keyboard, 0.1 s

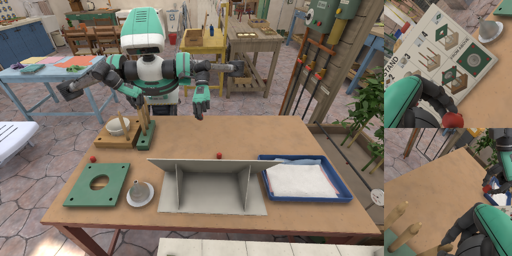R -281 470 750, -1 100 0, 99 1 16, 0, tips 15 36 124, 16 57 125, 6 44 70, -10 41 62, -21 39 57. L 21 496 696, 11 99 -12, 22 10 97, 17, tips 15 -29 124, 24 -60 125, 6 -61 125, -10 -43 56, -22 -42 51. Base. Camera 696, -2 63 77, 100 3 0

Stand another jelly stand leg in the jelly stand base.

R> r12 middle 0 0 -2 ring 0 0 -2 little 0 0 -1 L> x14
